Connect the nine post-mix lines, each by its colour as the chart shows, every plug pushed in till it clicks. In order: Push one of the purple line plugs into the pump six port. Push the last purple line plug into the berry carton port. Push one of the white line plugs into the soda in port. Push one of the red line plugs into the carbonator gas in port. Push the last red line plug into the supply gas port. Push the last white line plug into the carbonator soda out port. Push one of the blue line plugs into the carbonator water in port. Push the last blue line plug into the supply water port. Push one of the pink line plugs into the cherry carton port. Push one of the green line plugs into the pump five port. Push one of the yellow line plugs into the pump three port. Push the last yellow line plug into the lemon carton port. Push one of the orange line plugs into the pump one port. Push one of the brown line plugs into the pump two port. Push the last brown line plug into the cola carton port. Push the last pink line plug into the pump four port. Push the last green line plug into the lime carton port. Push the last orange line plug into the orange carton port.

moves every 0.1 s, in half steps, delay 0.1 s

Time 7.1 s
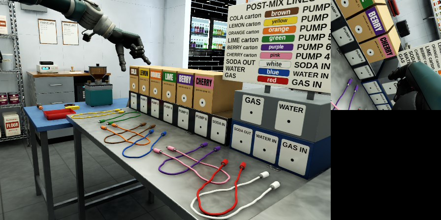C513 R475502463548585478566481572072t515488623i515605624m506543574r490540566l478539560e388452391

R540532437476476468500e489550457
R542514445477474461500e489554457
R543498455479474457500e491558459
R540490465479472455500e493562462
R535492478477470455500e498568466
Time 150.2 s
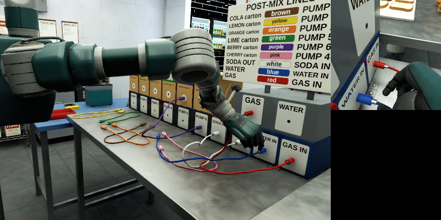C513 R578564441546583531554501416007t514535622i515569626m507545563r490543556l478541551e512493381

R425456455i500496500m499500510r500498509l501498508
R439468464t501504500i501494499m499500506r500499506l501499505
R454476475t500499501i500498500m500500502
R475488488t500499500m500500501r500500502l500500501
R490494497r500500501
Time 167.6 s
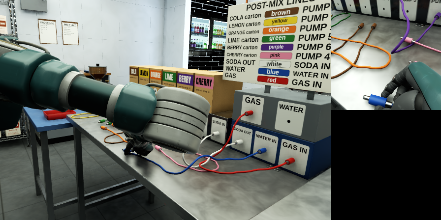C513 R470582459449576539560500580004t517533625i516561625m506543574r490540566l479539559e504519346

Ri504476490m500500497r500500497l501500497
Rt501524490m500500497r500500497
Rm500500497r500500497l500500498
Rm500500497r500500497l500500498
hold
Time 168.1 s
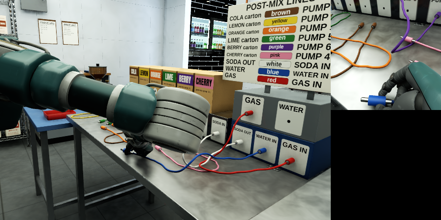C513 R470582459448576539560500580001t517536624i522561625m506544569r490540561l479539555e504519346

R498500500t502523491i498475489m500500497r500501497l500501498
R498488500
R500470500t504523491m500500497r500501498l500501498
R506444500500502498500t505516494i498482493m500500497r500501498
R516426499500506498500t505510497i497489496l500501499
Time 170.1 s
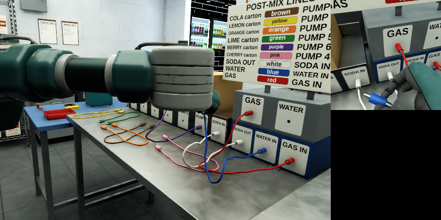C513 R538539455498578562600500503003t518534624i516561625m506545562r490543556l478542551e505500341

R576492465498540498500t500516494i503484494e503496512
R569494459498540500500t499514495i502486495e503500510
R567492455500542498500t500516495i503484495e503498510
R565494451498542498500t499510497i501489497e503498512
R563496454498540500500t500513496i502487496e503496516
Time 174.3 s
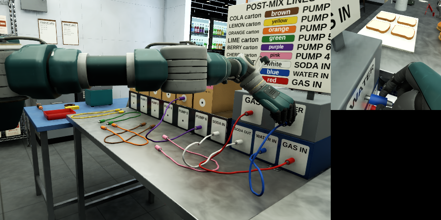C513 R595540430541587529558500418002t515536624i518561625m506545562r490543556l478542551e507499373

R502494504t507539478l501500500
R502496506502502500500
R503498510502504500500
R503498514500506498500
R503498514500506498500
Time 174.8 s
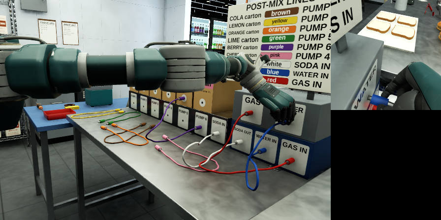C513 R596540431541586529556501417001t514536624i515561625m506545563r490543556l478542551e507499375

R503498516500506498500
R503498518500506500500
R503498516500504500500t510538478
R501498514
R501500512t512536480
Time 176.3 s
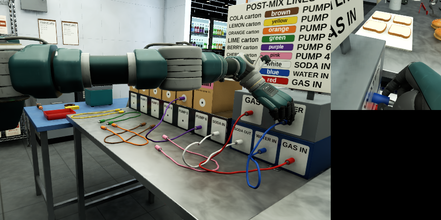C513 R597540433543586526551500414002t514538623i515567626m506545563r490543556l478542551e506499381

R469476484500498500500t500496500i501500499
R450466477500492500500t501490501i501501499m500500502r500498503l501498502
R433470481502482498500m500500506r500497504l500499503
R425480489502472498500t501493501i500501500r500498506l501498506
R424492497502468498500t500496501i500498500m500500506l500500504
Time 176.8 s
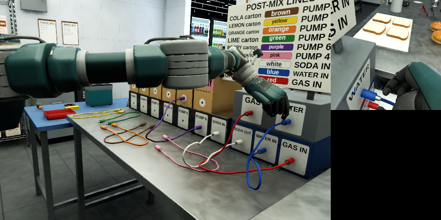C513 R590535431542586528555500416010t514532623i515569625m506545564r490542557l479541552e507496368

R426496505502464498500t500500501i500499500m500499506r500500506l501499505
R426500507502464498500t501508499i501493499m500499504r500500503
R424500505504464500500t500501500i499498500m500500503r500500503
R424500505504464500500t500505499i500495499m500500501r500500501
R422498507504462500500t499496501i499501501m500500501
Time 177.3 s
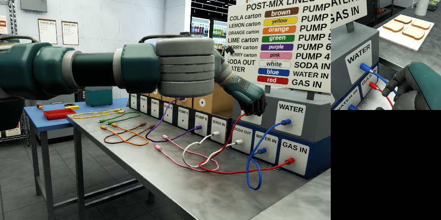C513 R569533432533584543579500439008t515532624i516565625m507543573r490540565l479539559e506497348

R420498509504462498500t500497500
R422500509504466500500
R428500509502470500500e487496463
R439500514502474500500t500499500e490494475
R451498519502482500500e497502492
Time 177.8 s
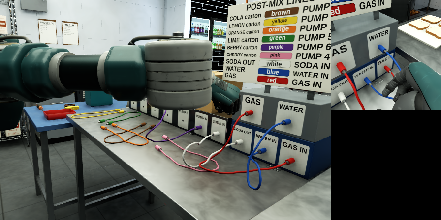C513 R549534434519582553594500466012t515528624i515567626m507543574r490540566l479539559e503498336

R467498516e500502498
R485498509500496500500e500498500
hold
hold
hold
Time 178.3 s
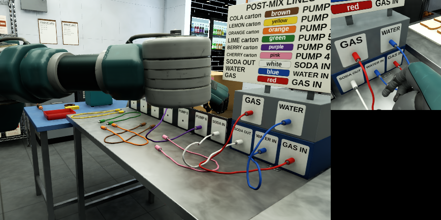C513 R542533438515582556597500474013t515527624i515567626m507543574r490540566l479539559e502497335

B503503500
B510513500
B520526500
B528538501
B531543501
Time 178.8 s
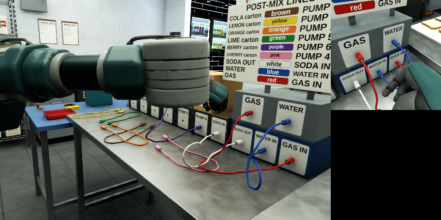C513 R541533442515582556597500474013t515527624i515567626m507543574r490540566l479539559e502497341

B530541501
B524532500
R499498490 B514519500
hold
hold
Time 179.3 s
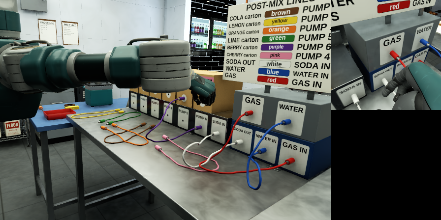C513 R538534467515582555597500475013t515527624i515567626m507543574r490540566l479539559e498497363

hold
hold
R495500508500500500500
hold
hold
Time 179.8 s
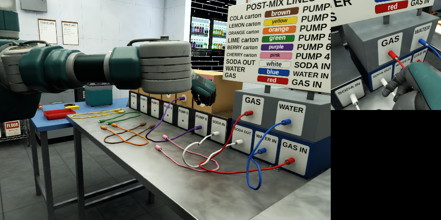C513 R538533466514582556597500475013t515527624i515567626m507543574r490540566l479539559e498497363

R498498498
hold
hold
R485504515500490500500e502494500
R470510530502480500500e502498506
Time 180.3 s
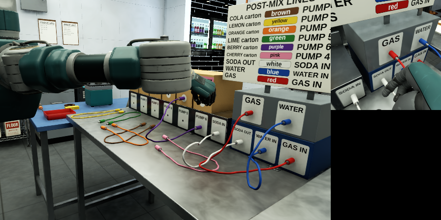C513 R538533466514582556597500474013t515527624i515567626m507543574r490540566l479539559e498497363

R457524541504472500500e502506504
R451538543504468500500e502514504
R449542544504464500500e502514504
R445546544504462500500e502516506
R443550544506462500500e501516510
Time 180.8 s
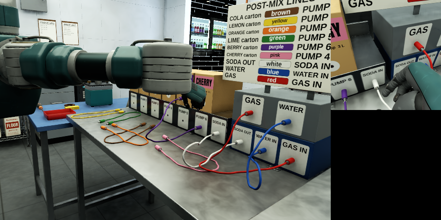C513 R527540476500580560600500499013t515527624i515567626m507543574r490540566l479539559e499499365

R445550546506462500500
R447554546504462502500
R451562543504464502500
R457570539504466502500
R466572530504470502500
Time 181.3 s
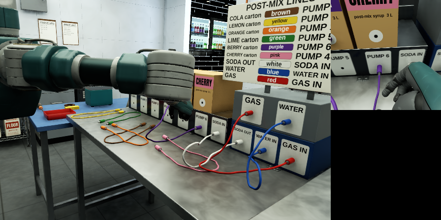C513 R513555488479578559594500533013t515527624i515567626m507543574r490540566l479539559e501503370

R477562522504478502500
R487546513502486500500
R492526507
hold
hold
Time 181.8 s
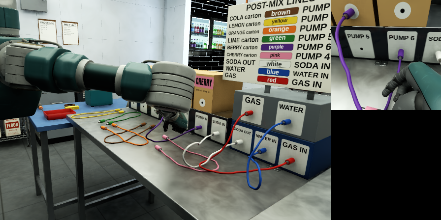C513 R508569494468577556587500549013t515527624i515567626m507543574r490540566l479539559e501509375

hold
R489514509500498500500
R479532517
R477542518500498500500
R483536513502498500500e499522518
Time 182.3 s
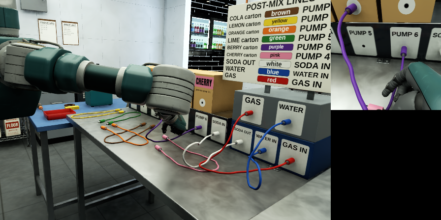C513 R506573495468577555587500550013t515527624i515567626m507543574r490540566l479539559e502512378

R490528507
R494520502
R496516500
R498512500
hold
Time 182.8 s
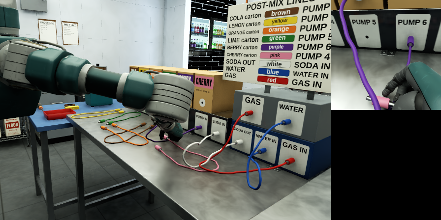C513 R504580497467576556586500551013t515527624i515567626m507543574r490540566l479539559e501516380

R498502500
hold
Rt500504500i501493499
hold
Rt500504500
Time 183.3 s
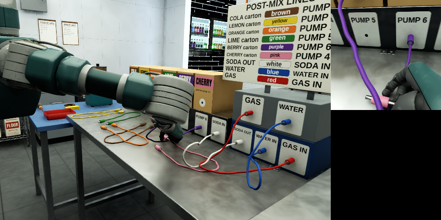C513 R504581497467576556586500551012t515528624i515566626m507543574r490540566l479539559e501517381

Rt500504500i500496500
Rt500504500i500501500
Rt500501500i500499500
Rt501509497i502491497m500500499r500500499l500500499
Rt502517494i503480493m500500497r500500497l500500497
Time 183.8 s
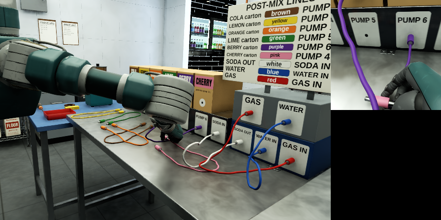C513 R504581497467576556586500551005t515532625i516562625m507543574r490540566l479539559e501517381

Rt502523490i504476489
Rt502522491i504477490m500500497r500500497
Rt502523491i504477490m500500497r500500497l501501498
Rm500500497l501501498
Rm500500497r500500497l501501498
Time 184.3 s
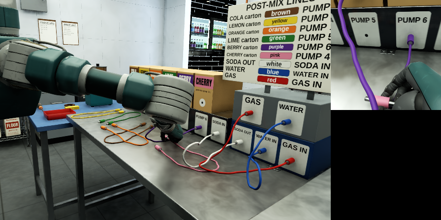C513 R504581497467576556586500551002t515534624i516558625m507544570r490540562l479540556e501517381

Rt502517494i503484494m500500497r500501497l500500498
Rt501510497i501491497m500500497l500500498
R498486498i501490497m500500497r500501497l500500498
R498462498m500500497l500501498
R507456485i502489497r500501498
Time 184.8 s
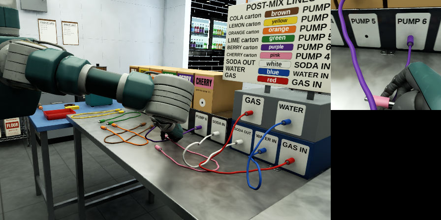C513 R504579497467576556586500551003t515533624i516559625m507544565r490541558l479541552e501516380

R520474465
R521484458t501511497m500501499r500501499
R510476475
R500464496
R496460502498500500500
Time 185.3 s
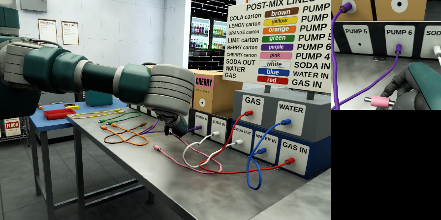C513 R508572490468576556586500551004t515533624i516559625m507545563r490542556l478541551e501510373

R498458502498504500500
R500458502500508500500e502476496
R502464502500512500500e500484500
R504472504498514500500
R502480504498516500500
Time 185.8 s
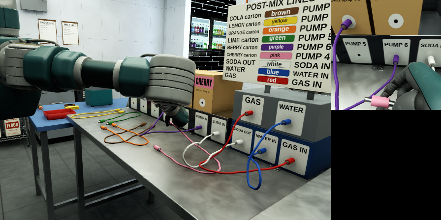C513 R509561491471576558589500545004t515533624i516559625m507545563r490542556l478541551e501505372

R502488504500518498500
R504486506500520498500
R504486506500520498500
R504484506500520500500
R504484504498522500500
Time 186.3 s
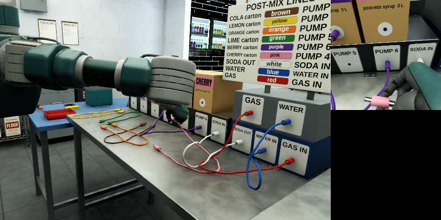C513 R511558493481577561596500529004t515533624i516559625m507545563r490542556l478541551e501506375

R504484506498522500500
R505484508500522498500
R506484506500524498500
R506482506498524498500
R507480508498526500500
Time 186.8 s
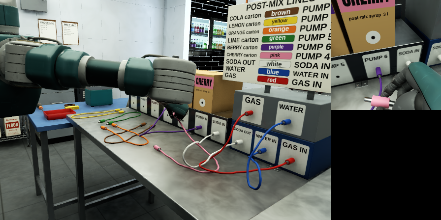C513 R513555494493577563599500511004t514533624i516559625m507545563r490542556l478541551e502506380

R507482508498526500500e504492536
R507482508498526500500e504490534
R507480508498528498500e503492540
R507478508498528498500t502513496i501487495r499501500e503492538
R509480507498530500500t503514496i502486495e501490542
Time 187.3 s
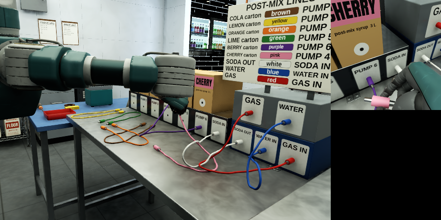C513 R517549496510578562599500485004t514533624i516559625m507545563r490542556l478541551e503504389

R509480507498530500500
R509476509500530498500t503516495i503485494
R509480509498532500500t502517495i503484494
R511478511498532500500
R511478511498532500500
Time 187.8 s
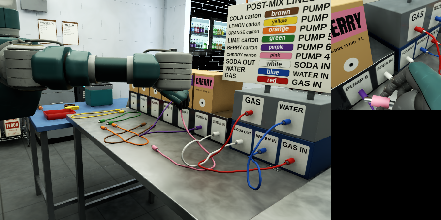C513 R520544498525579556591501458003t514533624i517558625m507545563r490543556l478541551e503502400

R513480513498534498500t503518494i502483493
R517484515498536500500
R521488521498536500500e484482561
R526492522498534500500t504519494i503482493e480476565
R530498526500534500500t504520493i504481492e477482568
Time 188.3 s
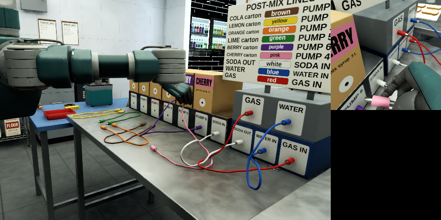C513 R526540501541580545574500432003t514534624i516558625m507545563r490543556l478541551e500500415

R530504524500530500500e476488562
R525504520500522500500e479494552
R515502513500514498500t504521492i499480491e485496537
R504504506t502516493i499486493e491500521
R500500502500502500500t503517493i500484493e497504508
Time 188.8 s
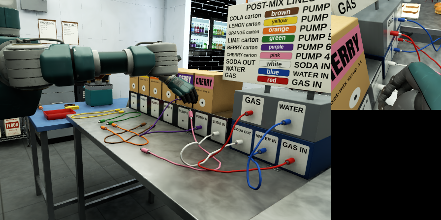C513 R533541506549580535558500419000t514542622i518550622m507545563r490543556l478541551e495496429

R498498498t502497502i499504503m499499511r500497510l501498508
Rt502498503
Rt502500502i498501502
Rt502503501i500498501
R494498496t502507498i501493498
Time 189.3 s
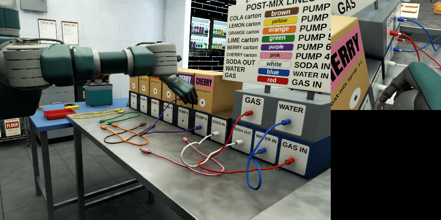C513 R533541506549580535558500418000t514540624i516554626m506544574r490540566l479539559e495496429

R481492487t502517494i503482493m500500497r500501498l500500498
R471488480t502515495i502486495r500500497l501500497
R469488480t501503500i500501501m500500497e503480490
R475492484t501503500r500501498l500500499e501476492
R485494491t501502499i500502500m500500501r500501500l500500501e500484498
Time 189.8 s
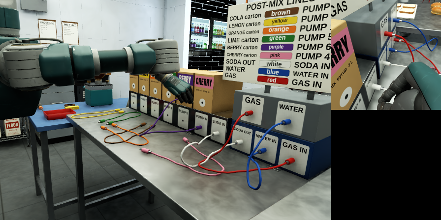C513 R528540502549580535558500418000t514540625i517550625m506544571r490540563l479539557e496494427

Rt501505498i500499499r500500501
hold
R496500500t501503499i500501500m500500501r500500501l500500501
Rm500500502r500500501l500500501
Rt501502499i500502500r500500502l500500501
Rl500500501
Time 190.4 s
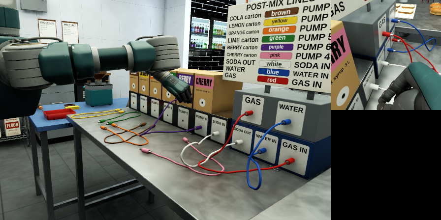C513 R527539502549580535558500418000t514539625i517550625m506544573r490540565l479539558e496492426

Rt501503499
Rt501504499i500501500
Rt501505499
hold
Rt501504499r500500499
Rt501503499i500502500
Rr501500500
Rr500500501
hold
Ri500501500
Rr500500499
hold
hold
hold
hold
Ri500502500
hold
hold
hold
hold
hold
hold
hold
hold
hold
hold
Rt500503499
hold
hold
Rt501504499
hold
Rm500500499
hold
hold
hold
hold
Rt500503499
hold
hold
hold
Rt501504499
hold
Rl501500499
hold
hold
hold
hold
hold
hold
Rt500503499
Ri500502500
hold
hold
Ri500502500
Rt501504499
Rr500500499
hold
hold
hold
hold
hold
hold
hold
hold
Rt501503499
Rt500503499
hold
Ri500502500
Ri500502500
Ri500502500m500500499
Ri500502500
Ri500502500
Ri500502500
Ri500502500
Ri500502500
Ri500502500
hold
Rt501504499
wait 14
Rt501503499
hold
hold
Rt500503499i500502500
Ri500502500
Ri500502500
Ri500502500l500500499
Rt501504499
Rr500501499
hold
Ri500502500
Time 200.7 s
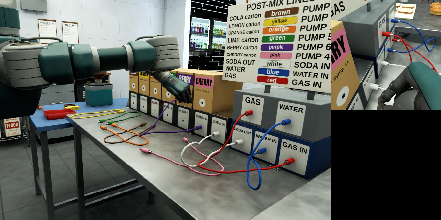C513 R527539502549580535558500418000t514539624i519550625m506544571r490541563l479539557e496492426

Ri500502500
Ri500502500
hold
hold
hold
hold
hold
hold
Rt500503499
hold
hold
Ri500502500
Ri500502500
Ri500502500m500500499
Ri500502500
Ri500502500
Ri500502500
Ri500502500
hold
hold
hold
hold
hold
Rt501504499
hold
hold
hold
hold
hold
hold
Rt500503499
hold
hold
hold
hold
hold
hold
hold
hold
hold
hold
Rt501504499
hold
hold
hold
hold
hold
hold
hold
Rt500503499
hold
hold
hold
hold
hold
hold
hold
hold
hold
hold
hold
hold
hold
Rt501504499
hold
hold
hold
hold
hold
hold
hold
Rt501503499
hold
hold
hold
Ri500501500
hold
hold
hold
hold
hold
Ri500502500r500500499
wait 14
Rt500503498
Ri500502500
Rt500504499i500502500
Rt500505499i500501500m500500499l500500499
R498504496500492500500t501501499i500504500
R497510490500484500500t501492500i499513502m500500502r500500502l500500501
R499516484502474498500t500484500i498521501m500500504
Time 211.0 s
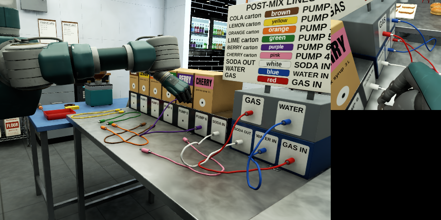C513 R527540502548580536559500420000t513539624i519549625m506544570r490541562l479539556e496492425

R499520482502468498500t500485500i497521501
R499524480502464500500t500491500i498512498r500500502l500500502
R499524480502464500500
R499526480502464500500t501501500
R499524480502462500500i499500500
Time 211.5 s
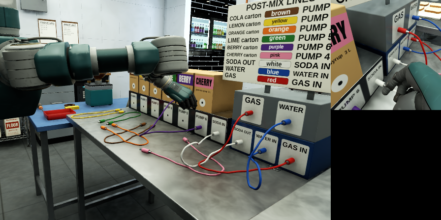C513 R527545498537579549579500439018t514523624i516570626m506544574r490541565l478539559e501493411

R499524480500462498500
R499524480502462498500
R499524482502462500500t500501501
R501524480502462500500
R501524482502462500500
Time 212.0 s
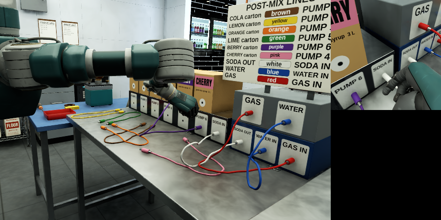C513 R527552493519578559595500469017t515525624i515570626m506544574r490541566l478539559e503496393

R501528482502462500500
R501532482502464500500
R501536484502464500500
R501540488502464502500
R503544490502468502500
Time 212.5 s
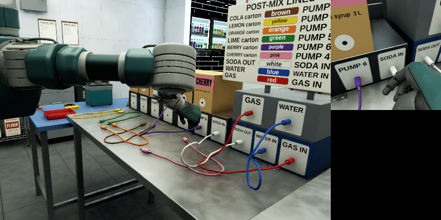C513 R527560489498577563600500503016t515526625i515570626m506544574r490541566l478539559e502500379

R501540492502474500500
R502534494502482500500e500504494
R500520496502490500500t500501500e500500502
R498506500e500500500
Re500502500
